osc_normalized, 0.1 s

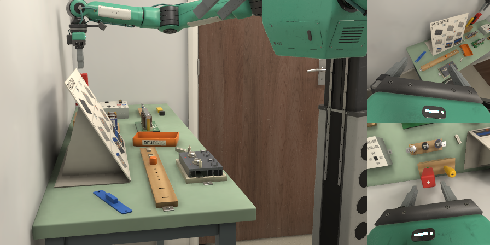R 663 -602 260, 0 1 -100, 27 96 0, 62. L 613 308 422, 45 -61 -65, -80 -60 0, 110. Base. Camera 1067 1077 388, -44 -87 -21, -89 45 -1

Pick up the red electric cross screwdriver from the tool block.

[0.000, 0.000, 0.000, 0.000, 0.000, 0.000, -0.13, 0.000, 0.000, 0.000, 0.000, 0.000, 0.000, -1.00, 0.000, 0.000, 0.000]
